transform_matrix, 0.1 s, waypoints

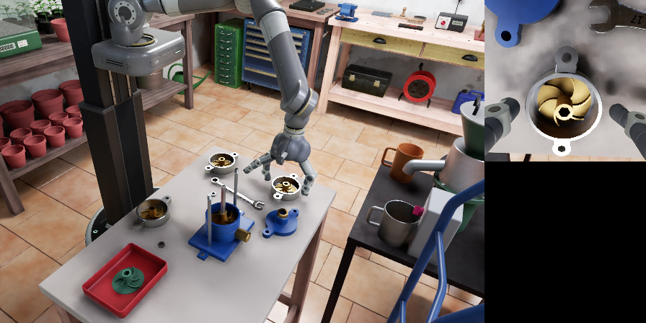R 681 -106 39, 0 0 -100, -100 9 0, 105, tips 0 -65 176, 30 124 157, 0 63 178, -30 122 159. Camera 889 -948 713, -32 75 -58, 90 42 5
matrix: -0.092 -0.996 -0.002 0.681 -0.996 0.092 0.001 -0.106 -0.001 0.002 -1.000 0.039; gripper: 0.105; thumb: 0.000 -0.065 0.176; index: 0.030 0.124 0.157; middle: 0.000 0.063 0.178; ring: -0.030 0.122 0.159

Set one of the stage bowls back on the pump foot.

matrix: -0.078 -0.997 0.001 0.681 -0.997 0.078 -0.001 -0.106 0.001 -0.001 -1.000 0.029; gripper: 0.101; thumb: 0.000 -0.061 0.176; index: 0.030 0.123 0.158; middle: 0.000 0.059 0.178; ring: -0.030 0.125 0.157
